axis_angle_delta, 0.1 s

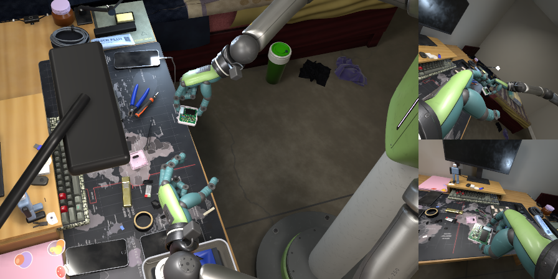R 600 2 140, 4 42 -90, 97 18 13, 27, tips 15 18 124, 16 75 125, 6 45 63, -10 42 56, -22 41 51. L 506 257 278, -29 -94 -15, -95 30 -7, 72, tips 15 -3 125, 24 -90 126, 6 -90 126, -10 -41 66, -22 -39 59. Camera 396 734 1144, 10 -54 -83, -96 -28 7

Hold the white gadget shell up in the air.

right position: -2.5 1.5 4.4; rotation: 0.03 -0.27 0.96 12.5; gripper: 1.2; thumb: 0.2 2.9 -0.8; index: 0.3 -2.9 -0.8; middle: 0.0 0.0 0.1; ring: 0.0 0.0 0.0; little: 0.1 -0.1 0.1
left position: -1.0 -0.1 0.7; rotation: -0.87 0.45 -0.20 14.9; gripper: 7.2; thumb: 0.0 0.0 0.0; index: 0.0 0.0 0.0; middle: 0.0 0.0 0.0; ring: 0.0 0.0 -0.1; little: 0.1 0.0 -0.1
